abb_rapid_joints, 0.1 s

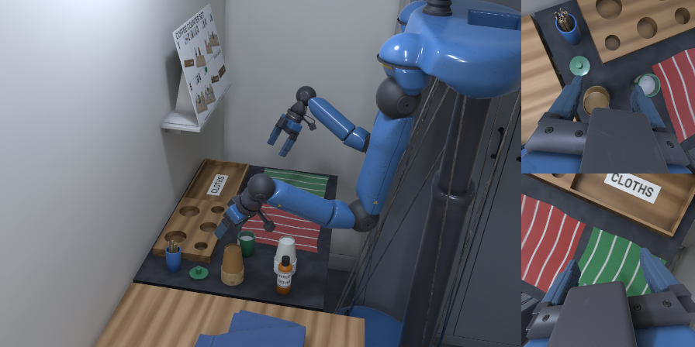R joints 11 5 115 23 -101 -46, 515 -210 182, 35 33 -88, 69 -73 0, 94. L joints 28 1 115 24 -95 -44, 492 335 167, 48 -20 -85, -39 -92 0, 76. Torso joints 746. Base. Camera 8 1572 1101, 27 -83 -49, -94 -33 4
T_ROB_R: MoveAbsJ [10.7,5.2,114.7,23.3,-101.0,-45.7], vmax, fine, tool0;
T_ROB_R: g_MoveTo 94.0;
T_ROB_L: MoveAbsJ [28.2,1.3,115.4,23.9,-95.1,-44.2], vmax, fine, tool0;
T_ROB_L: g_MoveTo 75.7;
Set_torso [746.2];
Set_base [0.0,0.0,0.0];

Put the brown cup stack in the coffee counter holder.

T_ROB_L: MoveAbsJ [33.8,-0.3,116.5,26.4,-97.5,-50.1], vmax, fine, tool0;
T_ROB_L: g_MoveTo 94.0;
Set_base [0.0,0.1,0.0];
